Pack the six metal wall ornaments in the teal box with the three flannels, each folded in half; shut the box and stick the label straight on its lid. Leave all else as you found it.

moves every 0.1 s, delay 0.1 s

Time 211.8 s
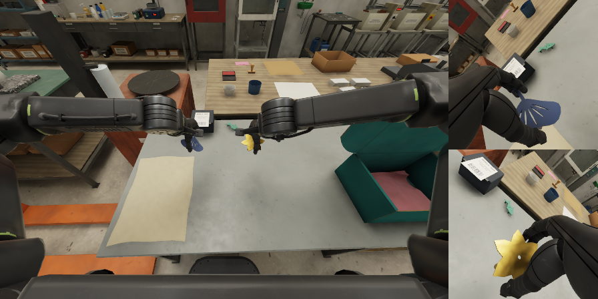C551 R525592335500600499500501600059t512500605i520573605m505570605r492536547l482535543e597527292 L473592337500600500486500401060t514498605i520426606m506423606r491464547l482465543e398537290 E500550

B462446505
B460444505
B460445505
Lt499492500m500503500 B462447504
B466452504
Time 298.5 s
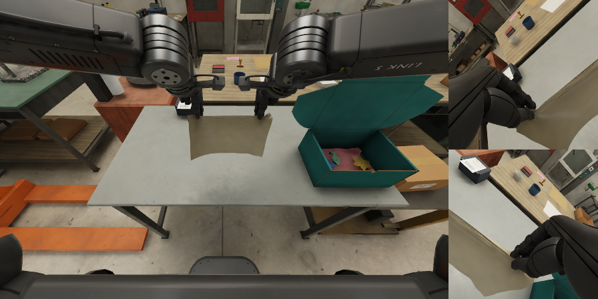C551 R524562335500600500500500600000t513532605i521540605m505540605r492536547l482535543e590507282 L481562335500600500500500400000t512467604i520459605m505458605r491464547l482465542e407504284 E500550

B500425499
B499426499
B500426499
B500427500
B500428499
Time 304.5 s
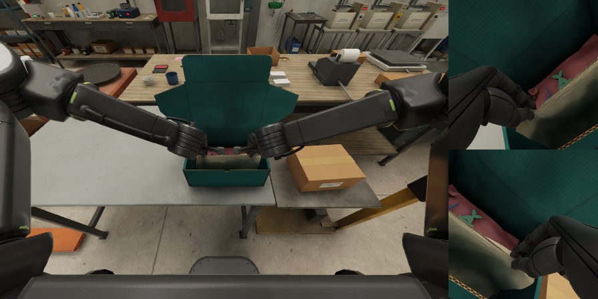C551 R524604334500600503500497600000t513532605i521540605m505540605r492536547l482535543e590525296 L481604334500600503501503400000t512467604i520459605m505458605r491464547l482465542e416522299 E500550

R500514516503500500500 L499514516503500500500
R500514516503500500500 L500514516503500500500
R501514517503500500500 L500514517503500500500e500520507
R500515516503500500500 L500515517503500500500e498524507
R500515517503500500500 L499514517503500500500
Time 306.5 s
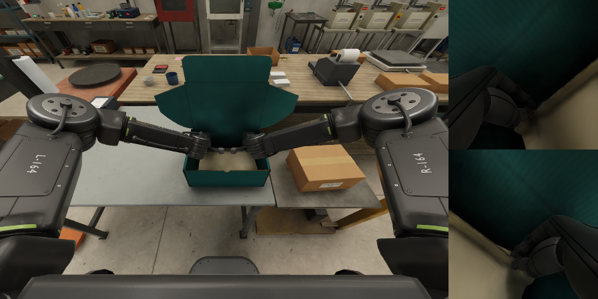C551 R523627361500598520499480598000t513532605i521540605m505540605r492536547l482535543e581545305 L481628361500598519500519402000t512467604i520459605m505458605r491464547l482465542e420548306 E500550

R501509502 L500509502
R501506500 L500506501
L500503500e503500502
R500502499
hold
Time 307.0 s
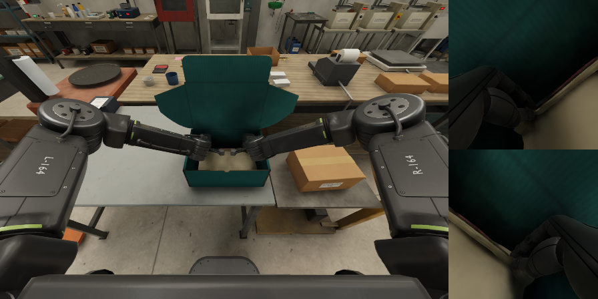C551 R523630362500598521499479598000t513532605i521540605m505540605r492536547l482535543e580548306 L481631362500598521501521402000t512467604i520459605m505458605r491464547l482465542e422550307 E500550

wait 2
Rt506542472 Lt507459473
Rt504534481i494486492m498486490r500500501l500500501 Lt505467481i495514492m499513491r500500501l500500501
Rt501513494i499501499m500501497r500499503l500499503 Lt502488494i499498499m500500497r500502505l501501505
Rt500495499i500512500m500513499r500498507l501498506 Lt501506499i500489500m500489500r500501505l501501504
Rt499491500i500513500m500514500r500499504l500499504 Lt501510500i500486500m501487501r500501506l501502506
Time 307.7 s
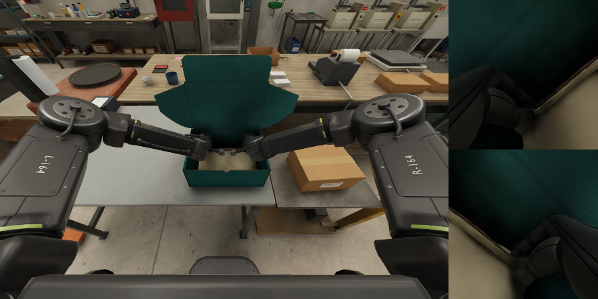C551 R523630362500598521499479598000t513533604i521543605m505543605r492535549l482534545e580548306 L481630362500598521501521402000t513466604i520456605m505456604r491465550l482466545e422550307 E500550

Rt499488501i499513500m500513501 Lt500513501i499489499m500488501
R500499499t499493501i499507500m500506501r500500502l500500501 Lt500507501i499494500m500495501r500501503l500501502
Rt500498500i499501500m500501500 Li500499500l500500501
Rl500500501 Lt500498500i500499500
Rr500500502l500500501 Lt500490498i500502500m500503499r500500499
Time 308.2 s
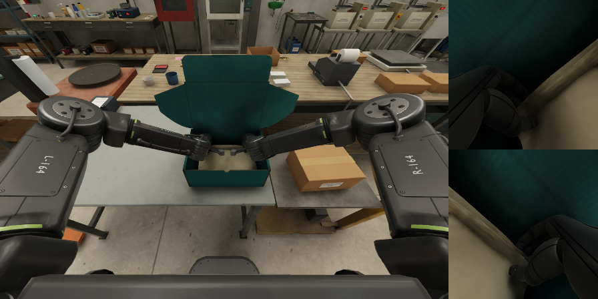C551 R523630362500598521499479598020t512524604i520556605m505556605r492534554l482533548e580548306 L481630362500598521501521402020t513477604i520444605m505444605r491466555l482467550e422550307 E500550

Rm500499500 Lt501483495i499506498m500506497r500500498l500500498
Lt502481493i499509497m500508496l501500498
Rl501500501 Lt500508502i500499501m500498501r500500501l500500501
Li501496502l500500501
Lt499516504i501496502
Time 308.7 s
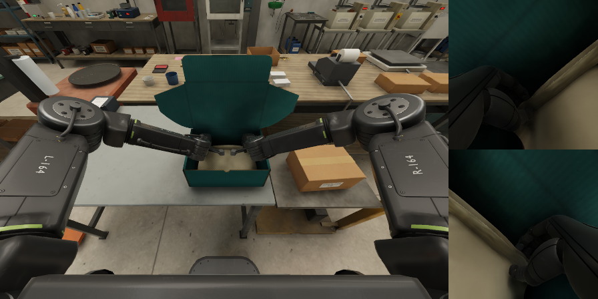C551 R523630362500598521499479598019t513524604i520555605m505555605r492534556l482533550e580548306 L481630362500598521501521402006t514467602i519448604m505448604r491466554l482467549e422550307 E500550

Lt499506502l500500501
Lt500502500
Lt500499500
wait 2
R500498499 L500498499
R500496499 L500497499
R500493498 L500494499
R500491498 L500491498
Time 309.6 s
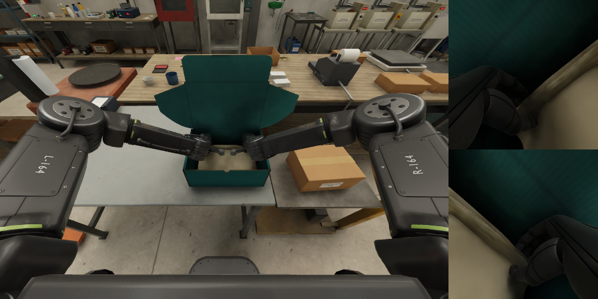C551 R523630362500598521499479598019t513524604i520555605m505555605r492534556l482533550e580547305 L481630362500598521501521402018t513476605i520445606m505445605r491466555l482467550e422550307 E500550

R500488498 L500488498
R500486498 L500486497
R500483497 L500484497
R500482496499500500500 L500482496499500500500
R500479493498500500500 L500479493
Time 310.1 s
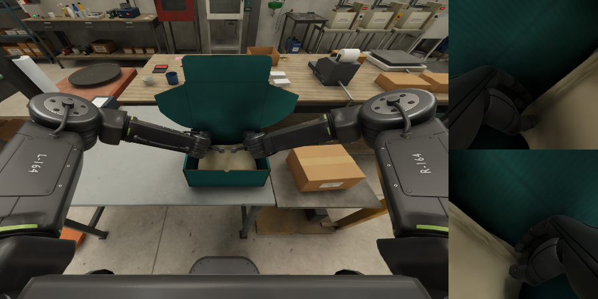C551 R524626362500598521499479598019t513524604i520555605m505555605r492534556l482533550e581545305 L481626362500598521501521402018t513476605i520445606m505445605r491466555l482467550e421547306 E500550

R500477491497500500500 L500477491497500500500e496482497
R500474487496500500500 L500474487496500500500e495478496
R500472485495500500500 L500472485495500500500e494478495
R500470483495500500500 L500470483495500500500e494477494
R500470483494500500500 L500470483494500500500e493477493
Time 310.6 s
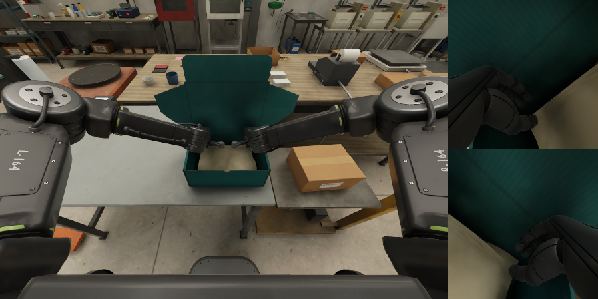C551 R524616358500599517500483599019t513524604i520555605m505555605r492534556l482533550e584536302 L481616358500599517501517401018t513476605i520445606m505445605r491466555l482467550e418539304 E500550

R500470482494500500500e505474491 L500469482494500500500e493477492
R500469481494500500500 L500469481494500500500e494477492
R501468479495500500500 L499468479495500500500
R501468477495500500500 L498468477495500500500
R501467476495500500500 L498467476495500500500
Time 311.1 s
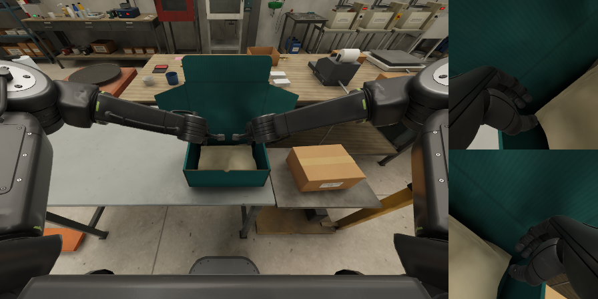C551 R524606352500599510500490599019t513524604i520555605m505555605r492534556l482533550e586528299 L481606351500600510501510401018t513476605i520445606m505445605r491466555l482467550e416532302 E500550

R502467476495500500500 L499467476495500500500
R502467476495500499500 L499467476495500500500
R502468476496500499500 L499468477496500500500e492478487
R501470478496500500500 L498470478496500500500
R501473480496500500500 L498473481496500500500
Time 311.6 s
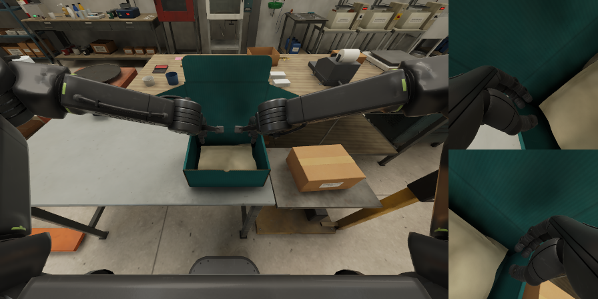C551 R524593343500600504500496600019t513524604i520555605m505555605r492534556l482533550e590520293 L480593342500600504501504400018t513476605i520445606m505445605r491466555l482467550e412524297 E500550

R501479485 L499479484
R501484489 L499484489
hold
L500495496
L500498498
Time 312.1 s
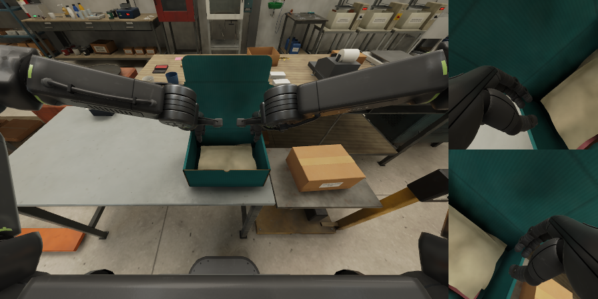C551 R525585337500600501500499600019t513524604i520555605m505555605r492534556l482533550e593515289 L480585337500600500501500400018t513476605i520445606m505445605r491466555l482467550e409518293 E500550

hold
hold
B496499500
B483497501
B468495502
R501497493500500500500 B457494503
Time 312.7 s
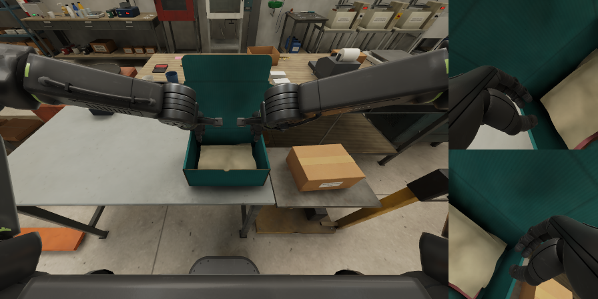C551 R525586336500600500500500600019t513524604i520555605m505555605r492534556l482533550e593514284 L480586336500600500501500400018t513476605i520445606m505445605r491466555l482467550e410518288 E500550

B456494502
B464495502
L500502503499500500500 B480498501
hold
hold
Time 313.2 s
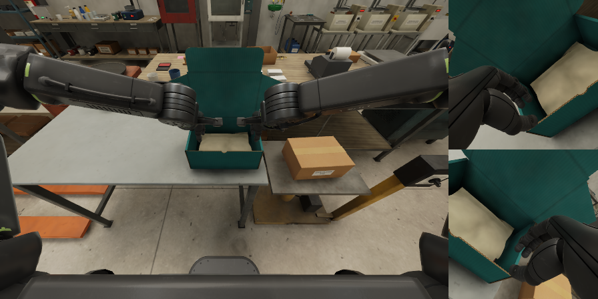C550 R525584338500600501500499600019t513524604i520555605m505555605r492534556l482533550e592515293 L480584338500600501501501400018t513476605i520445606m505445605r491466555l482467550e409519297 E500550

hold
hold
hold
hold
hold
